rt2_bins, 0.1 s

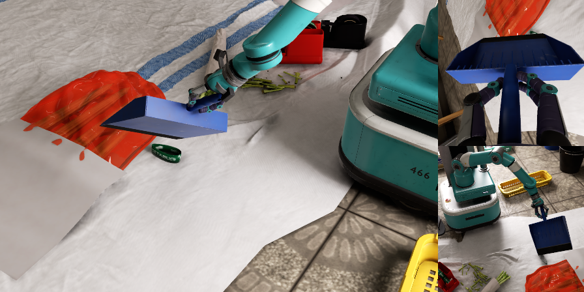R 495 425 280, 62 20 -76, -42 -73 -54, 16, tips 0 -15 121, 10 15 122, -10 15 122. Camera -183 1380 1151, 41 -64 -65, -84 -55 1

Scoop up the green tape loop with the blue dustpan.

0 122 122 124 119 128 137 253 128 128 128 128 128 128 128 128 128
